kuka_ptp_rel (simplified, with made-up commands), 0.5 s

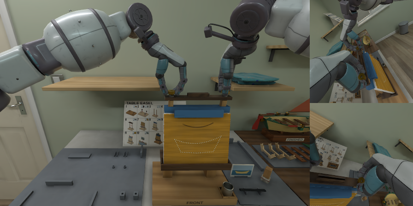R joints 151 51 -95 103 77 -92 70, 759 -260 1255, 0 -1 -100, 93 -36 1, 19, tips 21 38 153, 33 76 154, 9 80 154. L joints 133 26 -75 82 111 -76 -21, 758 -58 1252, 3 0 -100, -16 99 0, 19, tips 23 -38 153, 33 -79 155, 9 -77 155. Torso joints 396. Base. Head 0 20. Camera 242 1 1388, 94 0 -34, 0 -100 0

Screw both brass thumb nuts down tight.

R: PTP_REL {A1 0.60, A2 -8.95, A3 -3.26, A4 -6.81, A5 2.09, A6 -20.21, A7 34.37}
R: GRIP(3.9)
L: PTP_REL {A1 -2.26, A2 -9.61, A3 4.67, A4 -16.51, A5 10.06, A6 -21.78, A7 -37.57}
L: GRIP(4.8)
